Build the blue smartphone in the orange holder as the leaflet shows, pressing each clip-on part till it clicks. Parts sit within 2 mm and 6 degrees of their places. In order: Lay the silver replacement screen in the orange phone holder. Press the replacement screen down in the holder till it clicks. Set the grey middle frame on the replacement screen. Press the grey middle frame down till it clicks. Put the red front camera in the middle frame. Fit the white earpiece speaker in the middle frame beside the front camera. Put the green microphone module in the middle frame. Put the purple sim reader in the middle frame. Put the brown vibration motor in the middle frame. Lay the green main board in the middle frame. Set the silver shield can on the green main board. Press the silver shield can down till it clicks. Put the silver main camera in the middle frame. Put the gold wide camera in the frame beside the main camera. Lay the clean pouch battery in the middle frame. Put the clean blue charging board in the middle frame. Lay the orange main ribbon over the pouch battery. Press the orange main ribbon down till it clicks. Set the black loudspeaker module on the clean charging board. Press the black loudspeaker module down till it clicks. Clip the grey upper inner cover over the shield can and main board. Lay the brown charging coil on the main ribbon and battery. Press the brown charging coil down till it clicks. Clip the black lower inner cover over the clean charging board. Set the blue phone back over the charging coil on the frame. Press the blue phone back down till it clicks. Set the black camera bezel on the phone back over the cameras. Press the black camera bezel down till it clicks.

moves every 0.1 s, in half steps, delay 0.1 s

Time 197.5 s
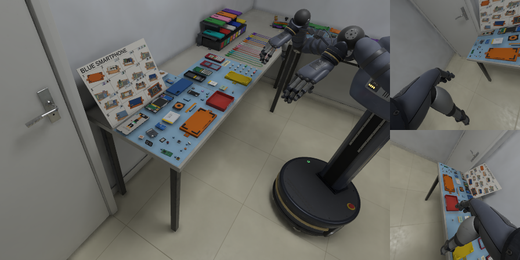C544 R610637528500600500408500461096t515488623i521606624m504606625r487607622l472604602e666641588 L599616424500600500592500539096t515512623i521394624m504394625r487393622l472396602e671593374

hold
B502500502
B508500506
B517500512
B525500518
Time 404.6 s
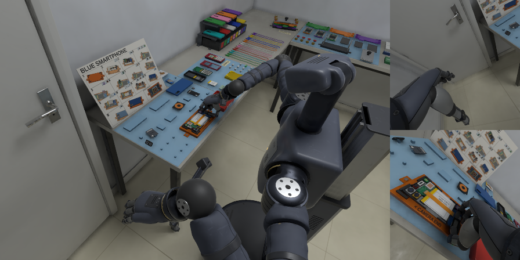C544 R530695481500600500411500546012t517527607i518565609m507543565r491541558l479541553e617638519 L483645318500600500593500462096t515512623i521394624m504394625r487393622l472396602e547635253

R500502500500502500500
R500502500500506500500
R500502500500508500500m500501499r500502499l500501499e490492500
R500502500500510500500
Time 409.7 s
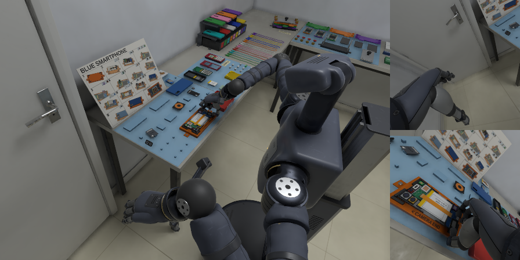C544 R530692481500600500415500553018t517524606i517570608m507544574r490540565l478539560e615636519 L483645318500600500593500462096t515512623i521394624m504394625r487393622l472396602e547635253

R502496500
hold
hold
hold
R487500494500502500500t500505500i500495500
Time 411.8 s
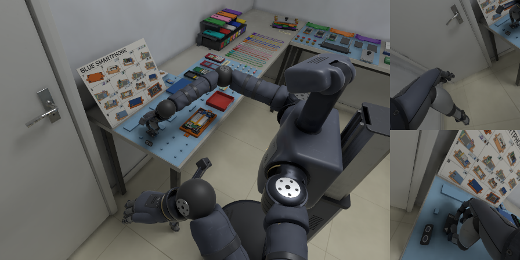C544 R461695447500600500435500576008t518531606i518564608m506544574r490540566l479539560e540636479 L483645318500600500593500462096t515512623i521394624m504394625r487393622l472396602e547635253

hold
R500502500
hold
hold
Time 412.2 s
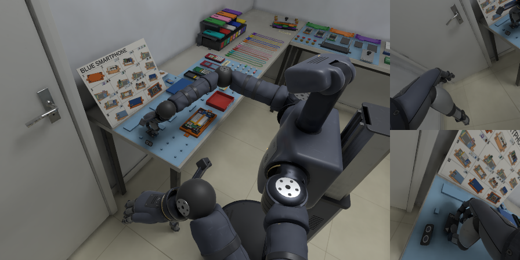C544 R461696447500600500435500576008t518531606i518564608m506544574r490540566l479539560e540637480 L483645318500600500593500462096t515512623i521394624m504394625r487393622l472396602e547635253

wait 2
R500506500t500505500i501495500
R500510500
R500508500i501495500
Ri500495500
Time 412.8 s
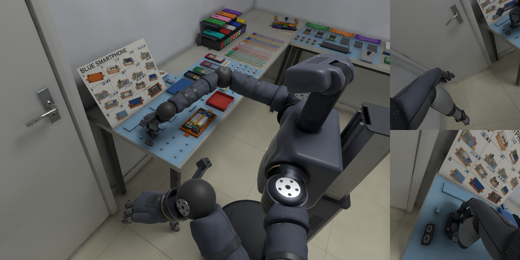C544 R461698447500600500435500576002t518535606i519559608m506544574r490540566l479539560e540638479 L483645318500600500593500462096t515512623i521394624m504394625r487393622l472396602e547635253

Ri500495500
Rt500501500i500495500
Rt500502500i501495500
Rt500503500
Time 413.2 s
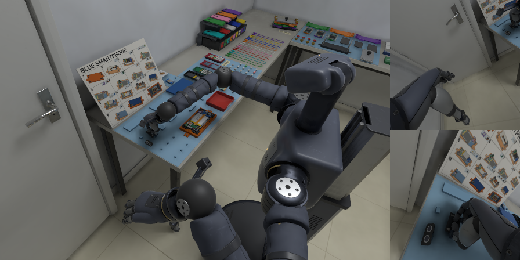C544 R461698447500600500435500576000t518536606i519554608m506544574r490540566l479539560e540638479 L483645318500600500593500462096t515512623i521394624m504394625r487393622l472396602e547635253

Rt500500499i500499499
Rt500502498i500498498m500500498r500500498l500500498
R500498502m500500497r500500497
R500494502t501504498i501496498m500500497r500500497l501500497
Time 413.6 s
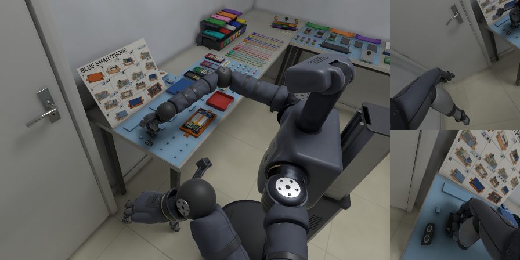C544 R461698447500600500435500576000t517536606i519552608m507544573r490540565l479539559e540638479 L483645318500600500593500462096t515512623i521394624m504394625r487393622l472396602e547635253

R500488500t501504499m500500497r500500497
R504480499m500500497r500500497l501501497
R517472504500498500500m500500497r500500497
R536470511500496500500e526476535
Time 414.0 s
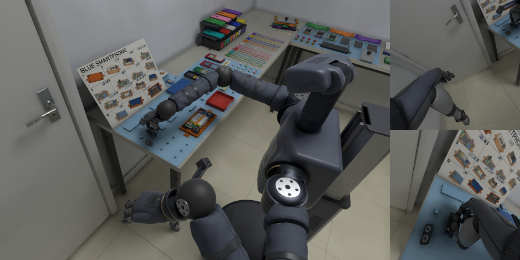C544 R462695448500600500435500576000t518537606i519552608m507544569r490540561l479540555e540637480 L483645318500600500593500462096t515512623i521394624m504394625r487393622l472396602e547635253

R566476518498492502500m500500497r500501498l500501498e543476556
R595488526498488502500e562484573
R616496531496484501500e582492585
R625500534496482501500r499501499e598496588
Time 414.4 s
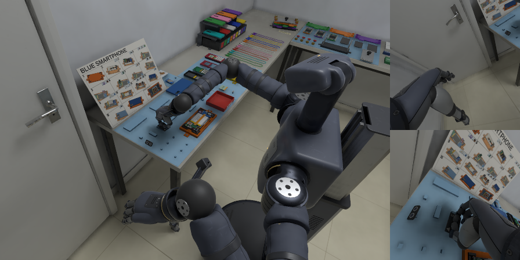C544 R478690452498600499429499571000t518537607i519552608m507544566r490541559l479541553e549632492 L483645318500600500593500462096t515512623i521394624m504394625r487393622l472396602e548635252

R620502532498484500500e599498576
R607504528498486500500
R578508518498490500500
R548510511498494500500
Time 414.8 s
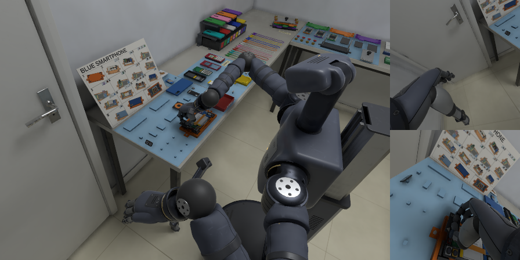C544 R503691459497600497422499562000t518537607i519552608m507544565r490541558l479541553e570632508 L483645319500600500593500462096t515512623i521394624m504394625r487393622l472396602e547635253

R521508507500496498500
R507504503
R500502500
R500502500
hold
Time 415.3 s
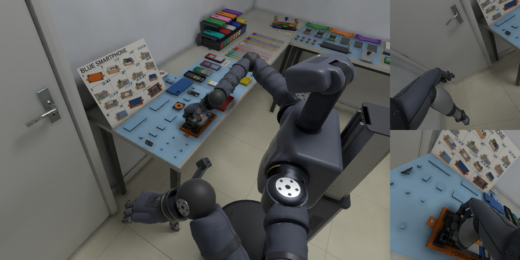C544 R507692460497600497420500560000t518537607i519552608m507544565r490541558l479541553e576633511 L483645318500600500593500462096t515512623i521394624m504394625r487393622l472396602e547635253

hold
hold
R500500498499502496500
R498500498501504494500
R498502500
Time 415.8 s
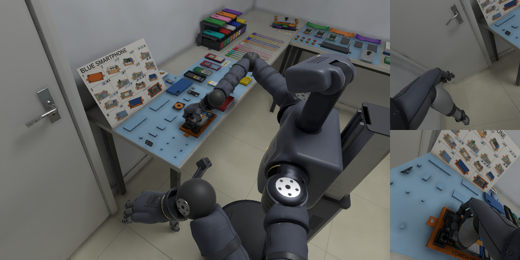C544 R507693460499600497421501561000t518537607i519552608m507544565r490541558l479541553e575633511 L483645319500600500593500462096t515512623i521394624m504394625r487393622l472396602e547635253

R500504500
hold
R500502500
R500504500
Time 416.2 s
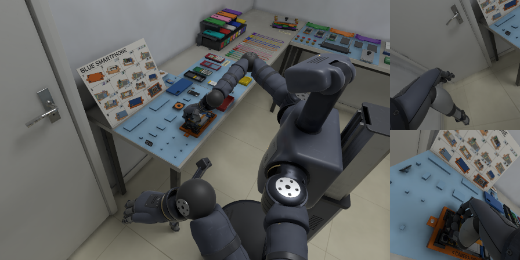C544 R507693460500600497421502562000t518537607i519552608m507544565r490541558l479541553e574633511 L483645318500600500593500462096t515512623i521394624m504394625r487393622l472396602e547635253

hold
R500506500
R500510500
R502514500
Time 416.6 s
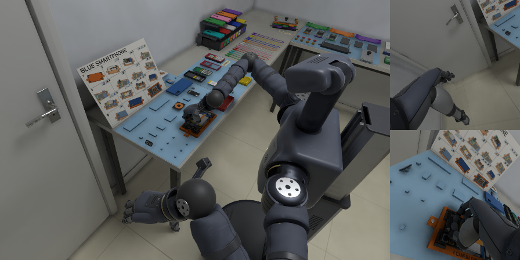C544 R507694460500600497421502562000t518537606i519552608m507544565r490541558l479541553e574634511 L483645318500600500593500462096t515512623i521394624m504394625r487393622l472396602e547635253

R502518500
R502522500
R500524500
R500528500
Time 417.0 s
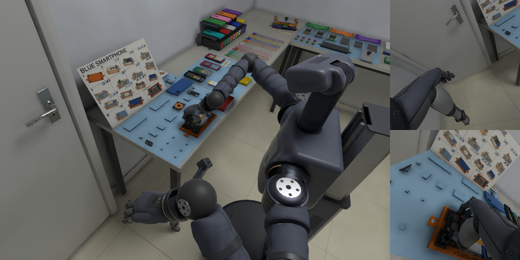C544 R507694460499600497421501562000t518536606i520552607m507544565r490541558l479541553e574634511 L483645318500600500593500462096t515512623i521394624m504394625r487393622l472396602e547635253

R502532500
hold
hold
hold
hold
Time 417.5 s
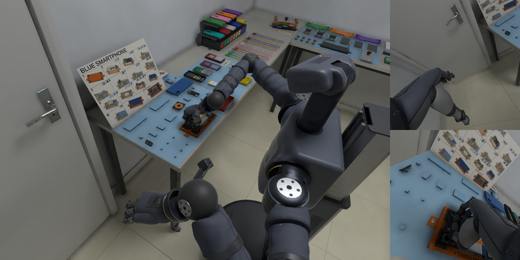C544 R507694460498600497421500562000t518536605i520552606m507544565r490541558l479541553e574635511 L484645318500600500593500462096t515512623i521394624m504394625r487393622l472396602e548635253

R502520500
R502510500
R500502500e495492497
R500498500e498488498
hold
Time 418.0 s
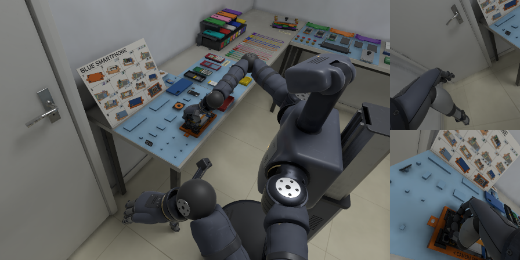C544 R507694460500600497421502562000t518536606i520552607m507544565r490541558l479541553e574634511 L483645318500600500593500462096t515512623i521394624m504394625r487393622l472396602e547635253

hold
R500500500
hold
Rt500503498i500497498
Rt500501499i500499499
Rt500499500i500501500
R500496500t500498500i500502500
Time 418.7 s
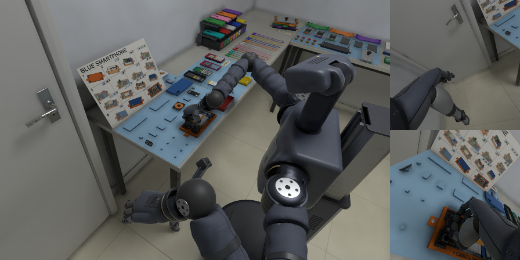C544 R507694460500600497421502562000t517536606i519552608m507544565r490541558l479541553e574633510 L483645318500600500593500462096t515512623i521394624m504394625r487393622l472396602e547635253

R500494500t500496500i500504500
R500492500t500495500i499508500m500500503r500500502l500500502
R500492500t500498500m500500505r500499504
R500490500m500500506r500499504
